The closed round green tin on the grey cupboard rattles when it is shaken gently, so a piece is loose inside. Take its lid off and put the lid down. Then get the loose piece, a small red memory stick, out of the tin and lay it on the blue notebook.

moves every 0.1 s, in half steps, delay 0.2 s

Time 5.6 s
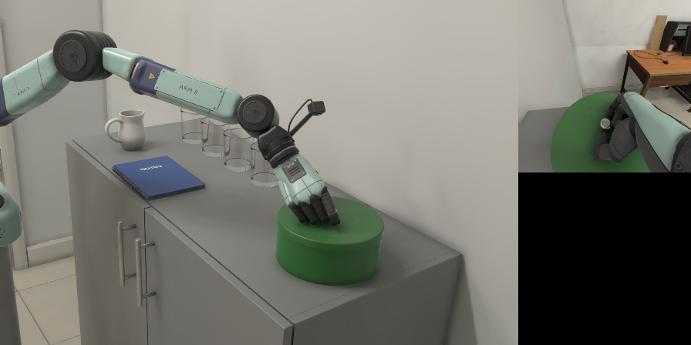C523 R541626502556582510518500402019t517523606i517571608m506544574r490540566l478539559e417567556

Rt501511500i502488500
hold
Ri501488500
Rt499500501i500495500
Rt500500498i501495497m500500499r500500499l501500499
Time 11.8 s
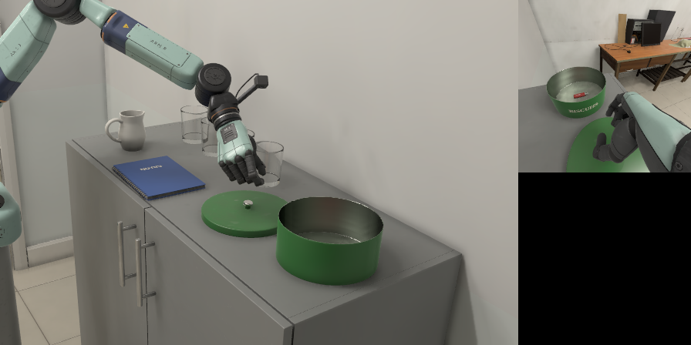C523 R511622535553585497493500400021t517522606i517572608m506544574r490540567l478540559e398544588

R577502417502492516500
R568502428502494514500
R552500446499494508500
R534502464499496506500
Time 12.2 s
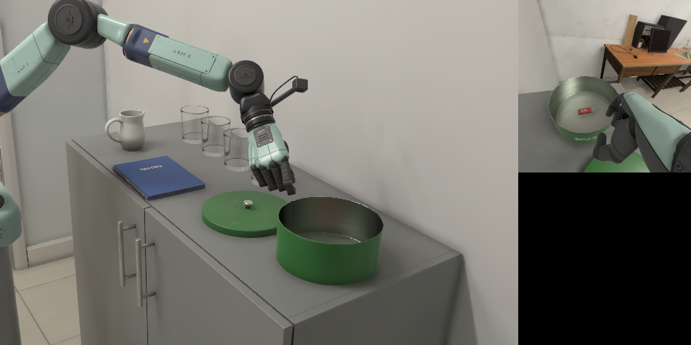C523 R525621519542591500499500400021t517522606i517572608m506544574r490540566l479539560e411556573

R520500480
R511500489
hold
R502500498
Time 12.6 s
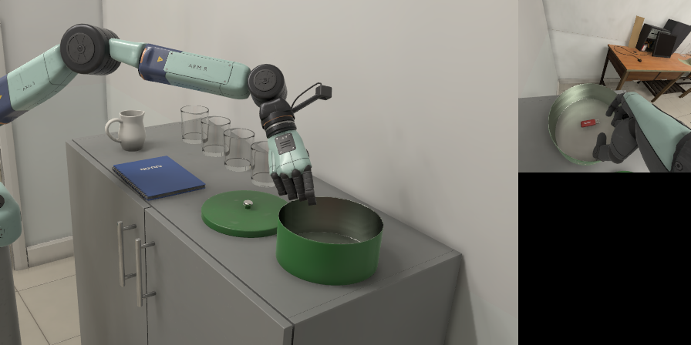C523 R532621510537593501501500400021t517522606i517572608m506544574r490540566l479539560e418567564

hold
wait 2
R504508498500492500500
R509516495500484502500t500503499i500497499m500500499r500500499l500500499
R515530488500474504500t500501500i500499500m500500501r500500499l500501500
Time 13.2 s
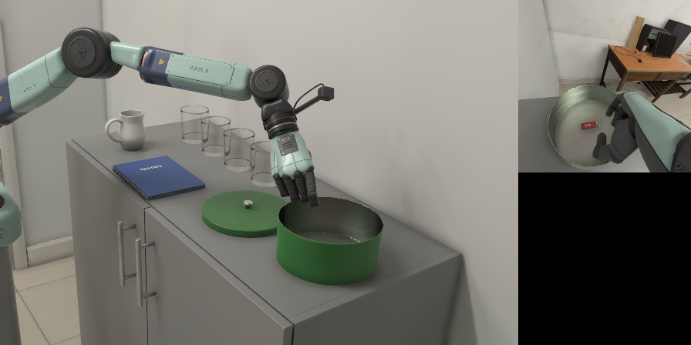C523 R533621510538593501502500400021t517522606i517572608m506544574r490540566l479539560e418568563

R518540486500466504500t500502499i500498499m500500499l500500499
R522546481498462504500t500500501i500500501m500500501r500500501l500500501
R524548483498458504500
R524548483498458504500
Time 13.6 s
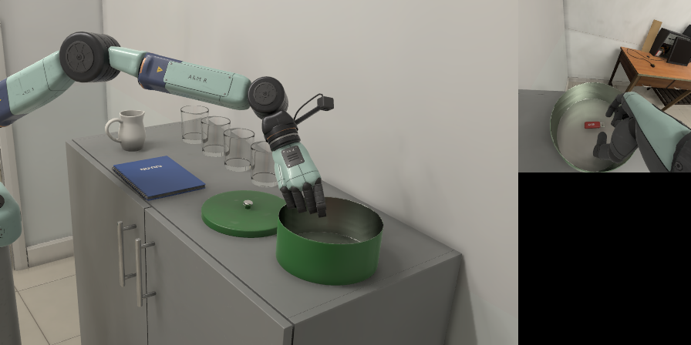C523 R536627508535593507519500402018t517524606i517570607m506544574r490540566l479539559e418569560

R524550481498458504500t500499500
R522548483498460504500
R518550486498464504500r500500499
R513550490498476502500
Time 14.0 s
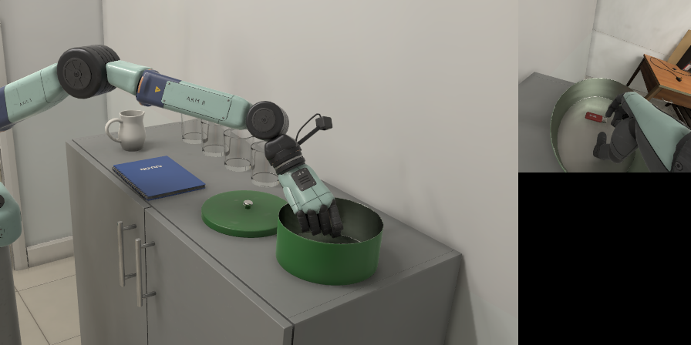C523 R540636505529595514544500410018t517524607i517570608m506544575r490540567l479539560e419574551

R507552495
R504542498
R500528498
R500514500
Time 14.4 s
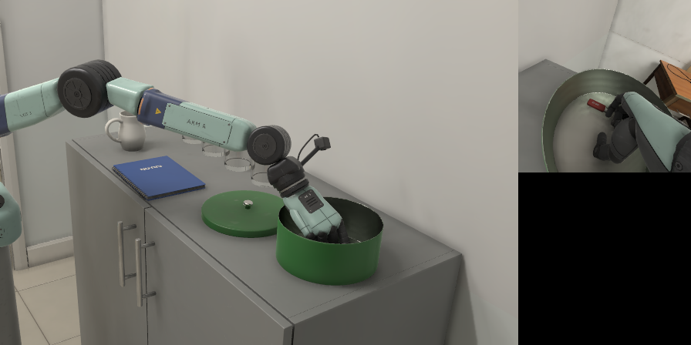C523 R542645504525595517556500417019t517523607i517570608m506544575r490540566l479539560e421581545

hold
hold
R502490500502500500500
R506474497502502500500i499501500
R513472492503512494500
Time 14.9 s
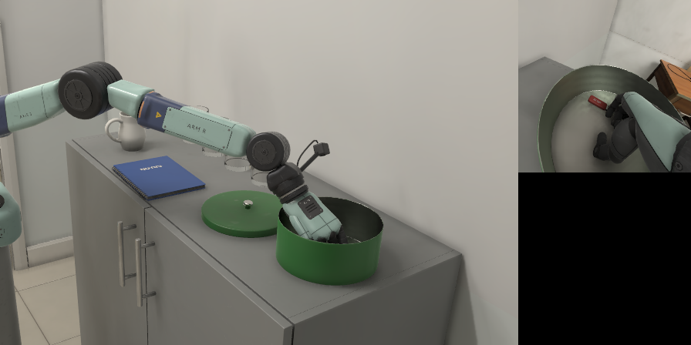C523 R542647503526595517556500417019t517523607i517570608m506544575r490540566l479539560e421582545

R519484490505524487500
R525498487506532483500
R529500487506532481500
R527502489504528483500
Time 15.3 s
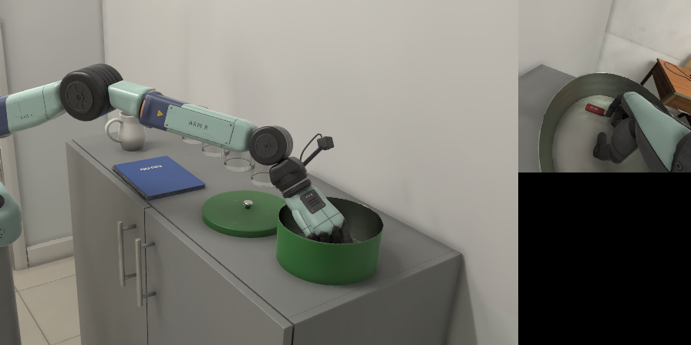C523 R544644502530594517550499413019t517523607i517571608m506544575r490540566l479539560e422583546

R521502489504524485500
R515502492503518490500
R511502495501512494500
R508500497500506496500
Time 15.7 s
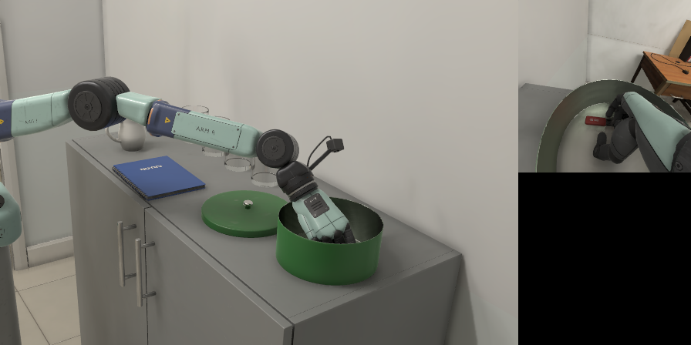C523 R549643500543590513533498406019t517523607i517571608m506544575r490540566l479539560e425590548

hold
hold
hold
R506512499502496498500
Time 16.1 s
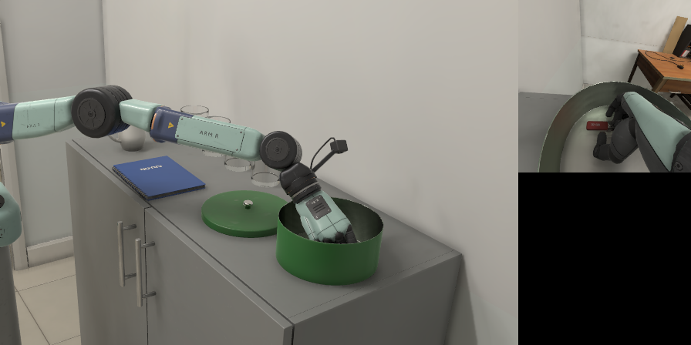C523 R551643499546588511528497404019t517523607i517571608m506544575r490540566l479539560e426593548

R510520497502492498500
R508526497
R506520497
R502516500
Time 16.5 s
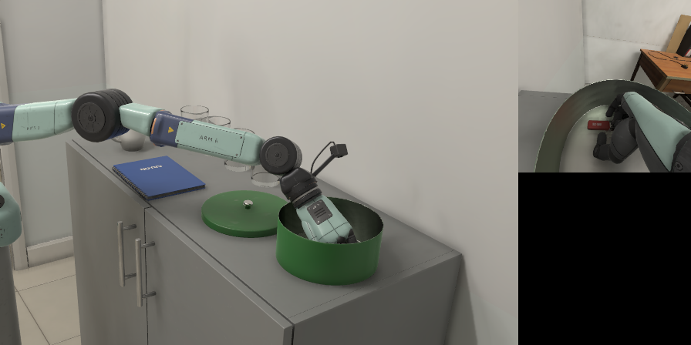C523 R552646499547587513531498405019t517523607i517571608m506544575r490540566l479539560e426595547

R500512498
hold
hold
Rt500505501i501494500
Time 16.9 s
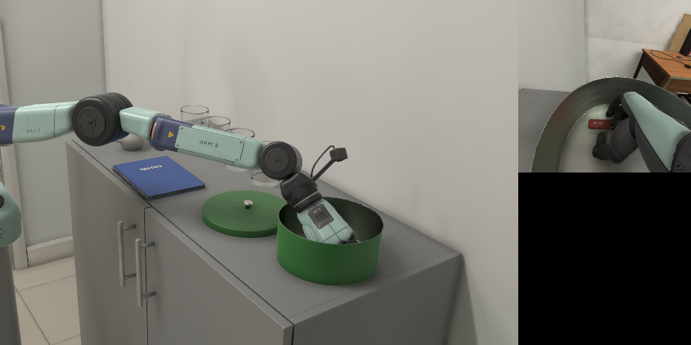C523 R553647499547587514531498405019t518523606i517571608m506544575r490540566l479539560e426597547

Rt499507501i500497500l500500499
Rt500505500i501496499m500500498r500500499l500500498
Rt499507498i501494497m500500497r500500497l501500497
Rt499507498i501493497m500500497
R500508498i501494498m500500497r500500497l501501497
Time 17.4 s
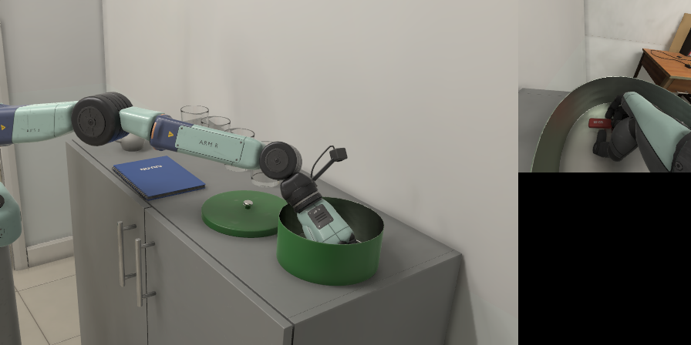C523 R552647499547587514531498405013t519528606i517567607m506544574r490540566l479539559e426597547

Rt499505499i500496499m500500497r500500497
Rt500505499i501495499m500500497l500500498
Rt500506499i501494499m500500497r500500497l500500498
Ri501493498m500500497l500500498
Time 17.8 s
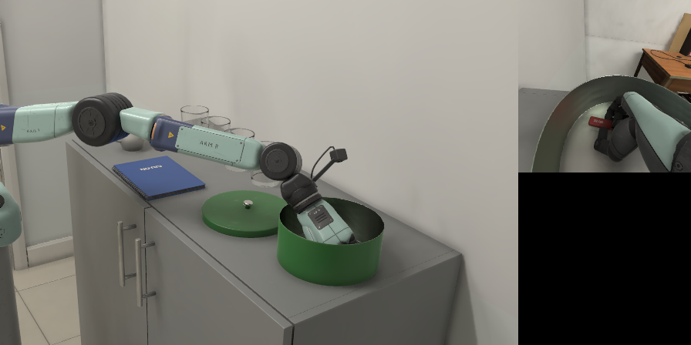C523 R553648499547587514531498405006t519532604i518562606m506544570r490540561l479540556e426597547

R500504498t499507498m500500497r500501497l500501498
R498492500i501492497m500500497l500501498
R496474500t499508497m500500497r500501498l500501498
R492442501t500508497m500501498r499501498
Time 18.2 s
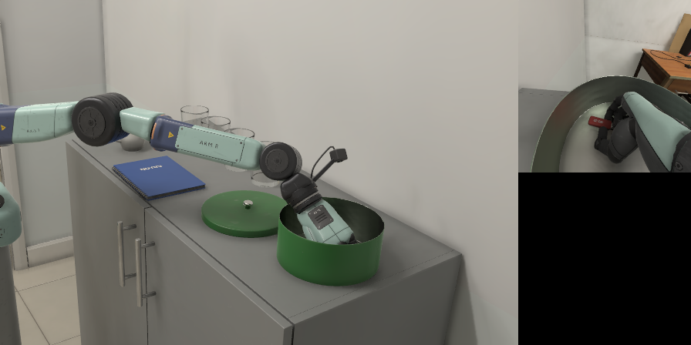C523 R553648499547587513531498405006t519532605i518562607m506544566r491540559l479540553e426597547

R488414503t500505498i501494498m500501498l500501499
R485392508t500503499i500497499r499501499
R480384516r500501500
R466398532500502500500m500500501
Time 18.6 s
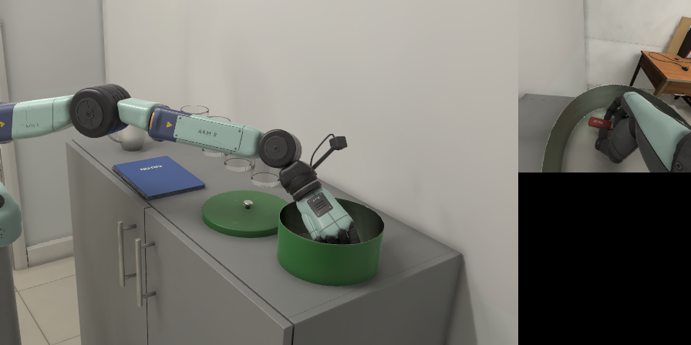C523 R551639499547587513531498405006t518532606i518562607m506545563r490542557l478541551e425591547

R449420550500506500500
R428452569500508502500e439362566
R412478577500510502500i501496498l500500501e432370574
R403494582500510502500
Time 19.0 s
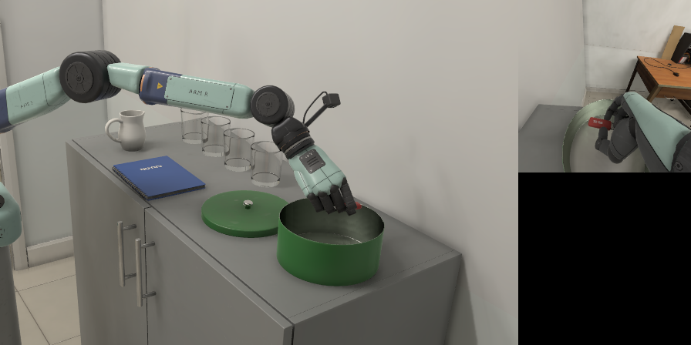C523 R546620504547587513530498405006t518532606i518562608m506545563r490542557l478542551e419573552

R401502582500510500500t501504498
R401504582500510500500t501505498i501495498l501500500
R403504582500510502500t501506497i501494497m500500499l501500499
R403504584500510502500t500507497i501493497r500501499
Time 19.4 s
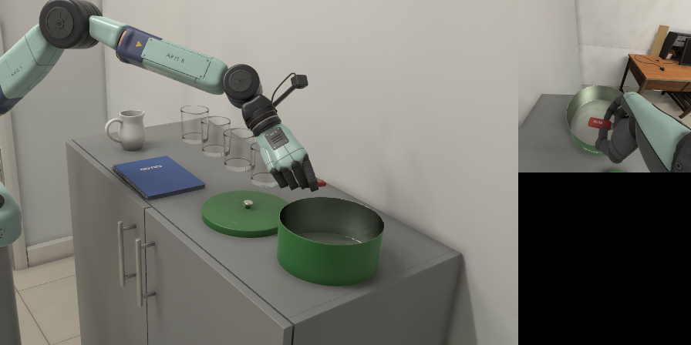C523 R529617518548587510524498403006t518532606i518562607m506545564r490542557l478542552e406551567

R403504584500510502500t500508497i501492496l500500499
R403504584500510502500
R403504582500510502500t501509496
R403502584498510502500
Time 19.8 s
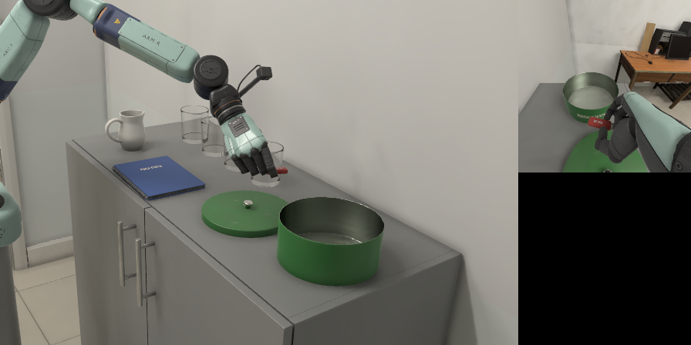C523 R511618534549587507518498402006t518532606i518562607m506545563r490543556l478542551e393539582

R403502584498510502500
R405502584500510502500
R405504584500510502500e421470517
R405504584500508502500
